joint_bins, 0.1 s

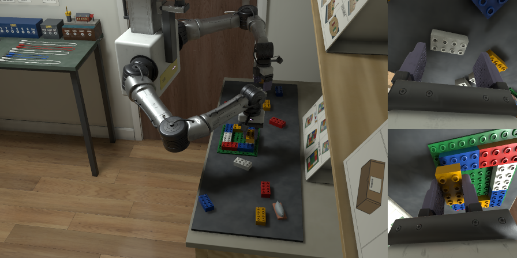R joints 78 47 -70 100 84 -102 -48, 537 -261 84, 0 0 -100, -99 -16 0, 30. L joints 97 40 -99 109 -87 84 -69, 492 164 70, 0 0 -100, 68 -74 1, 77. Torso joints 383. Base. Camera 830 -1657 1119, -29 76 -58, 94 33 -3

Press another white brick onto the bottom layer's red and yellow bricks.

128 128 128 128 128 128 128 58 127 129 127 128 127 127 127 210 128 128 128 128
